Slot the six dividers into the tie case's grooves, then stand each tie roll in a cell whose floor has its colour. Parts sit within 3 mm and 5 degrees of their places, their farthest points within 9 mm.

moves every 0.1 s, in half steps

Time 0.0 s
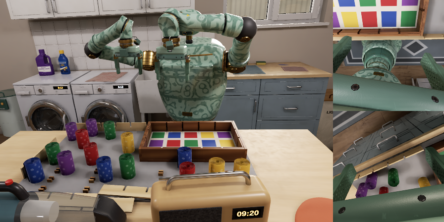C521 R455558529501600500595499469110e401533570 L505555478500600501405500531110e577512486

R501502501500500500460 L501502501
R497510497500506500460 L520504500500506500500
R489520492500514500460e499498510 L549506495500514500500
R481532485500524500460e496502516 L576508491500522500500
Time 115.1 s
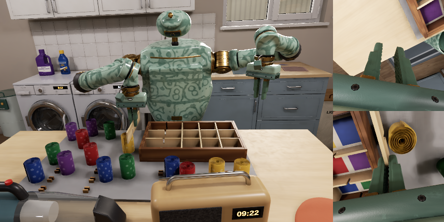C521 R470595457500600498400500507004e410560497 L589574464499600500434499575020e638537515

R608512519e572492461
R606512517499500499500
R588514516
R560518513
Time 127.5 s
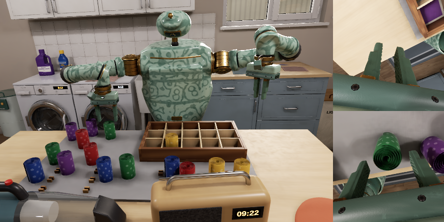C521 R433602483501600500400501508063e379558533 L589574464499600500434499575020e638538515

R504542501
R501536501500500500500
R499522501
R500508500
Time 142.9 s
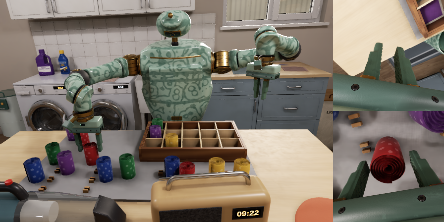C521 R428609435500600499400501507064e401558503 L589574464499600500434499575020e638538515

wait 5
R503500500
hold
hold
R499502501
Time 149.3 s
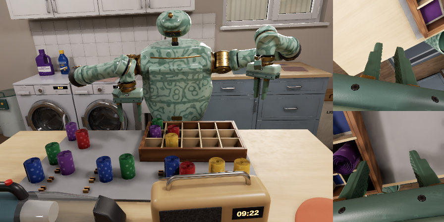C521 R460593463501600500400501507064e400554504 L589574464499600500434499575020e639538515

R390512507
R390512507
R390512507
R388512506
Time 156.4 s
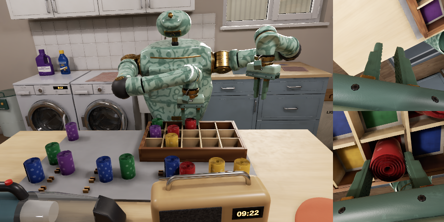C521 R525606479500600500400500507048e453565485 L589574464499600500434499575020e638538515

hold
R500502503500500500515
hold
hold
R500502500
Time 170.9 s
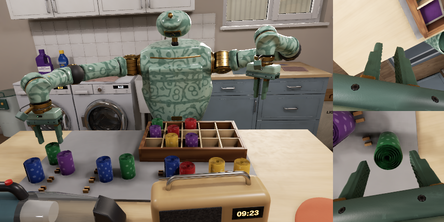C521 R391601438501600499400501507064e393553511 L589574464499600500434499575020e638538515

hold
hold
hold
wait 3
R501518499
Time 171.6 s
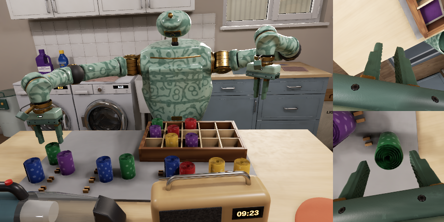C521 R391600438500600499400500507064e393553511 L589574464499600500434499575020e638538515

R501536499
R501540501
R501534501
R500520500
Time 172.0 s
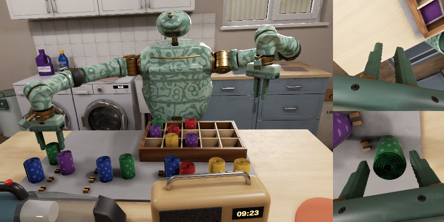C521 R391608437500600499400501507064e393557511 L589574464499600500434499575020e638538515

R500508500
hold
hold
R500502503500498500480
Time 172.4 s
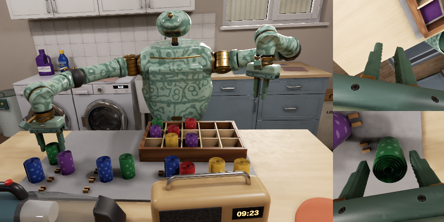C521 R391609437501600499400501507063e393557511 L589574464499600500434499575020e638538515

hold
R499502501500500500500
hold
R501486501
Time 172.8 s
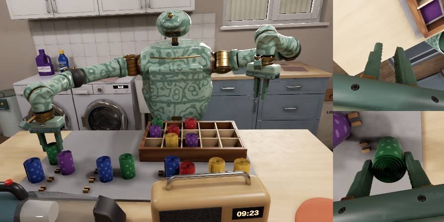C521 R391609438501600499400501506048e393557511 L589574464499600500434499575020e638538515

R504458501500500500495
R521438504
R554436511
R582450516
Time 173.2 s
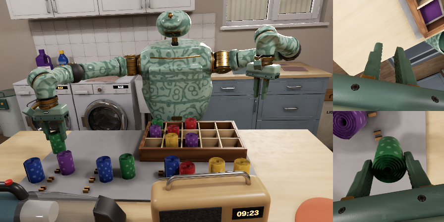C521 R399596439500600499400500506048e393552511 L589574464499600500434499575020e638538515

R598472517
R605486519
R606488520
R606488520
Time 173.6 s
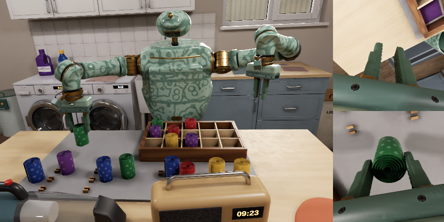C521 R421592443500600499400500506048e394550511 L589574464499600500434499575020e638538515

R609488520
R608488519
R606488517
R608488519e542498463
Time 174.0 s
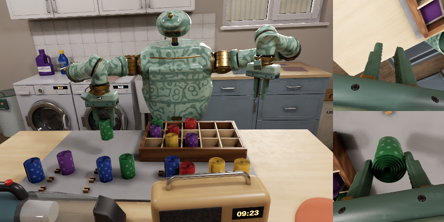C521 R445589447501600500400501506048e400550505 L589574464499600500434499575020e638538515

R608488519500500500500e549500461
R608488519
R606488520
R606488520
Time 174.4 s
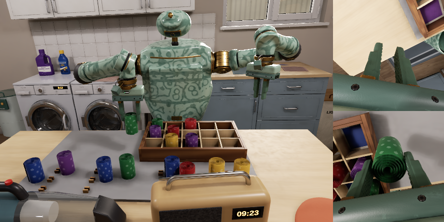C521 R469586451500600500400500506048e411550496 L589574464499600500434499575020e638537515

R605488519
R605488519
R605486519
R606486520
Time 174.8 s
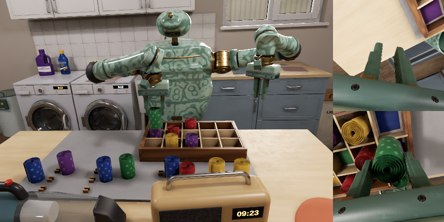C521 R492582455500600500400500506048e427548489 L589574464499600500434499575020e638538515

R608488519
R606492517e590492485
R605496519e590496490
R591514516
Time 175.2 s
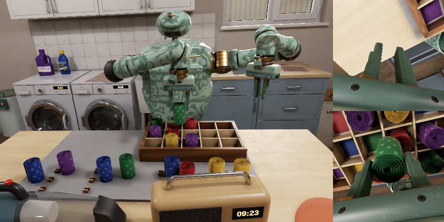C521 R515581459500600500400500506048e447546485 L589574464499600500434499575020e638538515

R571540513
R545556508
R521556504
R506540503
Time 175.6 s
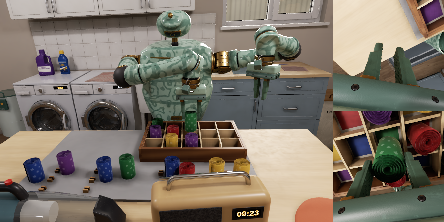C521 R524592460500600500400500506048e456553485 L589574464499600500434499575020e638538515

hold
R499504501
hold
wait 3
R497500500
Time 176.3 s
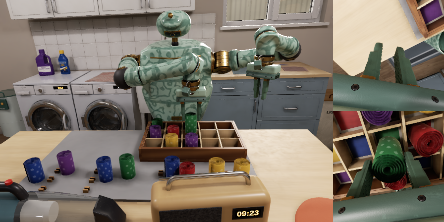C521 R524593460501600500400501506048e456554485 L589574464499600500434499575020e638538515

hold
hold
hold
R501522501
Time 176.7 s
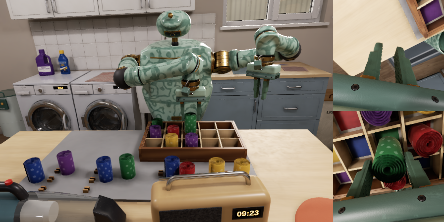C521 R524593460501600500400501506048e456554485 L589574464499600500434499575020e638538515

R501542501
R499552501e494520500
R499552501e493520501
R499542501e496518501
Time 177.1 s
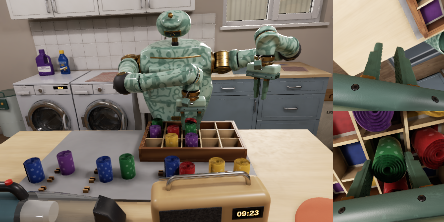C521 R524604460501600500400501506048e455560485 L589574464499600500434499575020e638538515

R500530503
R500514500
hold
hold
hold
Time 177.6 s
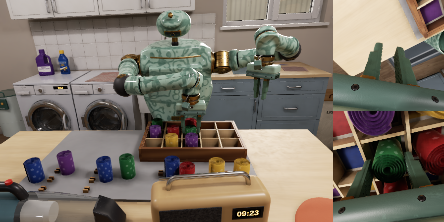C521 R524606460501600500400501506048e455562485 L589574464499600500434499575020e638538515

R500502503500500500516
hold
hold
hold
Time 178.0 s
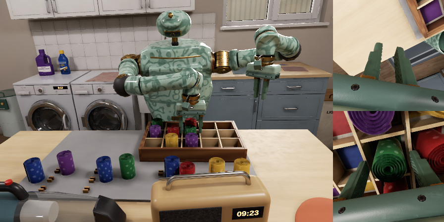C521 R524606460501600500400501506064e455562485 L589574464499600500434499575020e638538515

R500488500
R500462500
R500448500
R500452503
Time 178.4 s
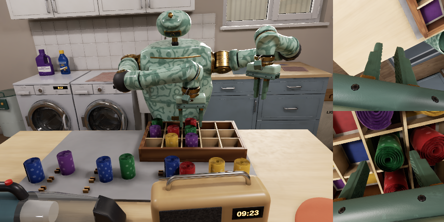C521 R524598460501600500400501506064e455557485 L589574464499600500434499575020e638538515

R500468503
R500486500
hold
hold
hold
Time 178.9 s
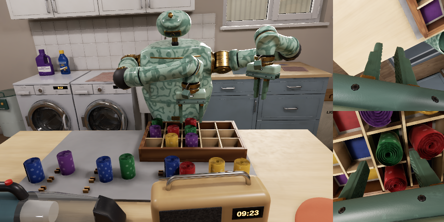C521 R524595460501600500400501506064e456554485 L589574464499600500434499575020e638538515

B500500503
B499499513
B499497528
B499496542
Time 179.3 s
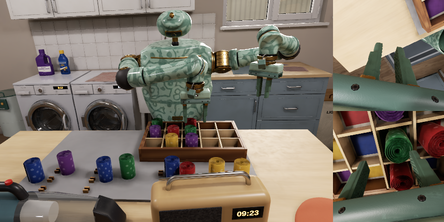C521 R530595461501600500400501500064e459554483 L595574469499600500429499571020e640538521

B498495554
B498495562
B498494568
B497494572
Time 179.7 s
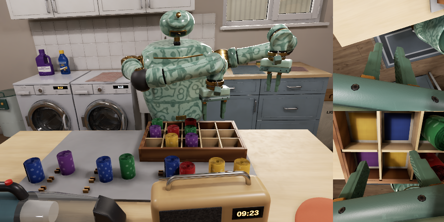C521 R550595468501600500402501481064e475554475 L613574488499600500417499556020e647538546

B497494571
B498494568
B498494561
B498495552
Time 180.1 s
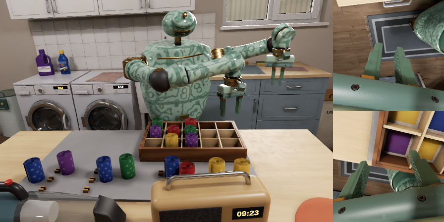C521 R568595477501600501408501462064e495554471 L625574509499600500408499538020e648538575

B498497540
B498499526
B498500511
hold
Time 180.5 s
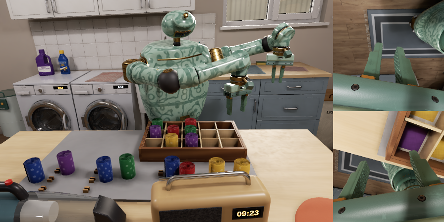C521 R574595481501600501410501455064e505553471 L629574517499600500405499531020e647539590

hold
hold
hold
hold
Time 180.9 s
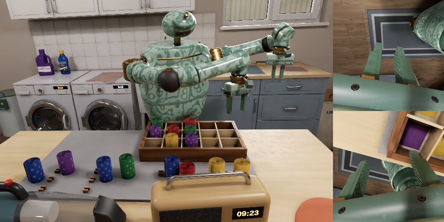C521 R574595483500600500410501456064e505553472 L630574518499600500405499532020e647539591

hold
hold
hold
hold
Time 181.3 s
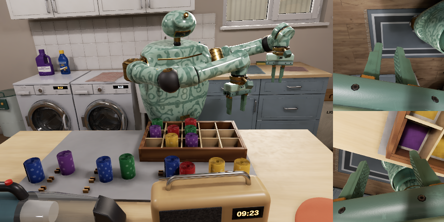C521 R574595482501600501410501456064e505553471 L629574518499600500405499532020e647539590

R483502483
R460502461
R441502440 L500502503
R431504430
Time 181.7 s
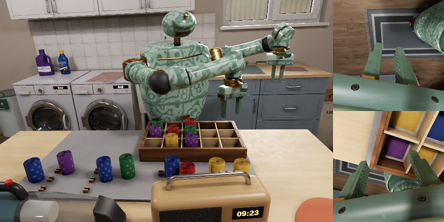C521 R564595472501600501410501456064e497553466 L629574518499600500405499532020e647539590

R428504427
R430502429
R430502429
R428502427e416502480
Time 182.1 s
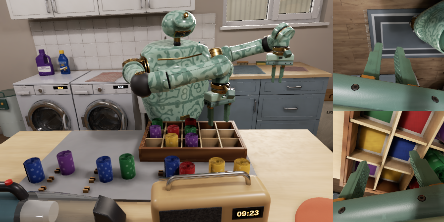C521 R548596455501600500410501456064e480553460 L629574518499600500405499532020e647539590

R428504427e422504485
R430504426
R430502426
R428502427
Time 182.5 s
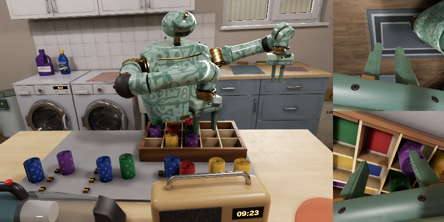C521 R533596438501600501410501456064e465552458 L629574518499600500405499532020e647539590

R427504426
R430504429
R430502429
R428502427
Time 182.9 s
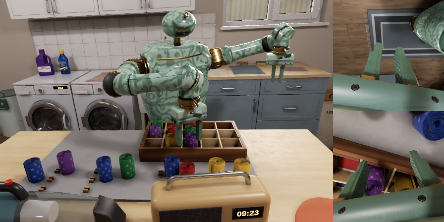C521 R517597421501600500410501456064e455551458 L629574518499600500405499532020e647539590

R431502430
R436504434
R454512452
R474522475
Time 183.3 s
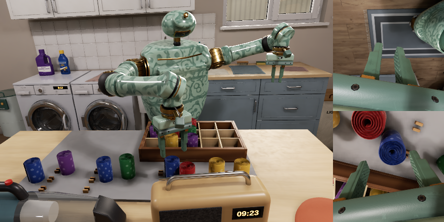C521 R504599408501600500410501456064e451550458 L629574518499600500405499532020e647539590

R490518493
hold
hold
hold
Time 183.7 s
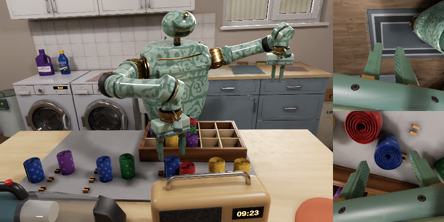C521 R504600407501600500410501456064e451551458 L629574518499600500405499532020e647539590

hold
R503500506
R504500510
hold
hold
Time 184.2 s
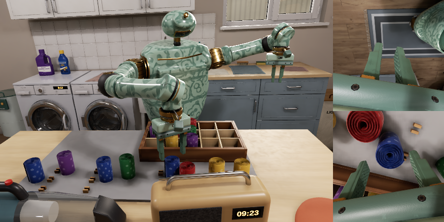C521 R504600408501600500410501456064e450551458 L629574518499600500405499532020e647539590

hold
R500518503
R500536500
R499540501
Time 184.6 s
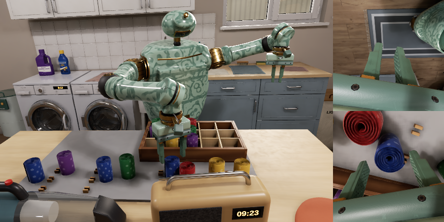C521 R504604407501600500410501456064e450553458 L629574518499600500405499532020e647539590

R500534503
R501522504
hold
hold
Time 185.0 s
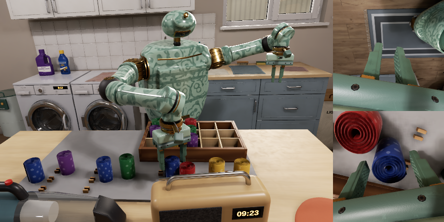C521 R504609407501600500410501456064e450556458 L629574518499600500405499532020e647539590

hold
R500500506500500500480
hold
hold
hold
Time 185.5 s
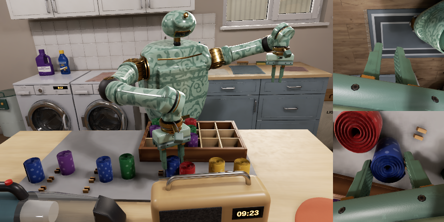C521 R504609407501600500410501456048e450556458 L629574518499600500405499532020e647539590

R501484504
R501456504500500500494
R501426504
R501404504
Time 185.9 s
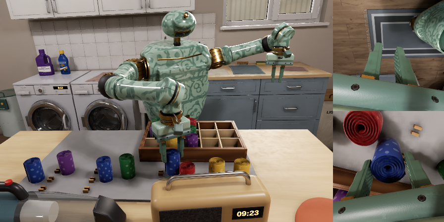C521 R504599407501600500410501456048e451551458 L629574518499600500405499532020e647539590

R509402514
R522410532e513458504
R536440555
R553478574
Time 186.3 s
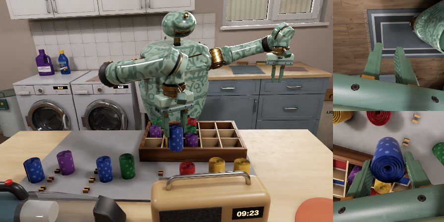C521 R508581413501600500410501456048e452541459 L629574518499600500405499532020e647539590

R562504586
R565512591
R566512593
R566512590500500500500
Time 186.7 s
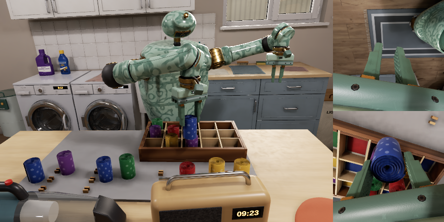C521 R522582432501600500410500456048e456543459 L629574518499600500405499532020e647539590

R566512590
R566510590
R563516587e541528498
R560524581e540532500
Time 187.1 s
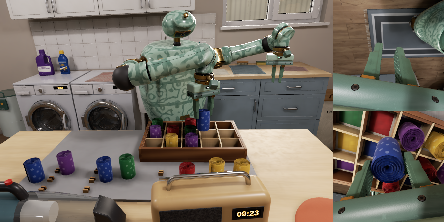C521 R536585451500600500410500456048e466546458 L629574518499600500405499532020e647539590

R546534565
R526540536
R509534514
R501518504
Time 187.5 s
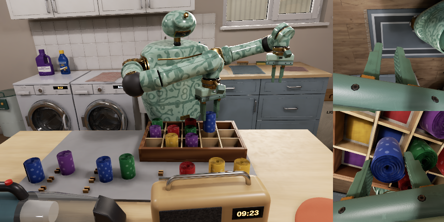C521 R542592460500600500410500456048e472552458 L629574518499600500405499532020e647539590

hold
hold
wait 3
R501500501
hold
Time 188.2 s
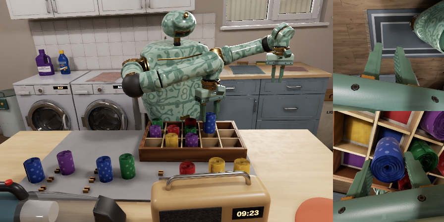C521 R542592459501600500410501456048e472553458 L629574518499600500405499532020e647539590

hold
R500502503
hold
R500512503
R501530504
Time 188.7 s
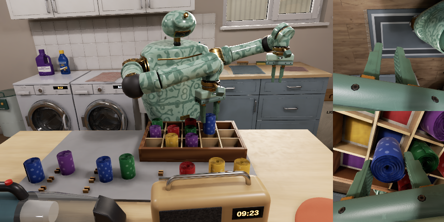C521 R542594459501600500410501456048e472553458 L629574518499600500405499532020e647539590

R501546504
R500554503
R501548501
R501532501
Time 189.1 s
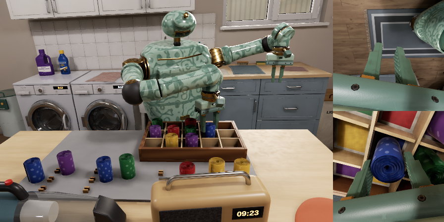C521 R542604459501600500410501456048e471560458 L629574518499600500405499532020e647539590

R501520504
hold
hold
R500502503500500500516
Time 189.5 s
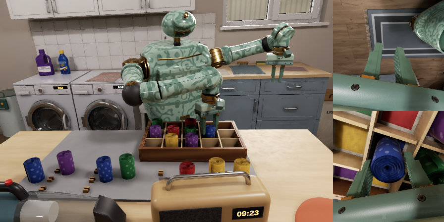C521 R542606459501600500410501456048e471561458 L629574518499600500405499532020e647539590

hold
hold
hold
R503494503
R503470503
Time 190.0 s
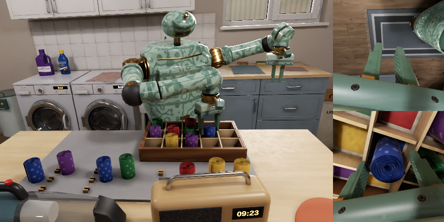C521 R542606459501600500410501456064e471561458 L629574518499600500405499532020e647539590

R499442501
R482426493500498500500
R459428482500496500500
R430458468500496500500
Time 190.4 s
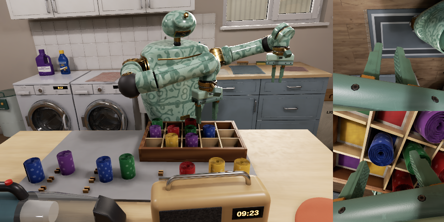C521 R537591457501600500411501454064e467551458 L629574518499600500405499532020e647539590

R410494457500494500500
R402510452501494501500e394508505
R402510452500494503500e398508512
R403510453499494501500
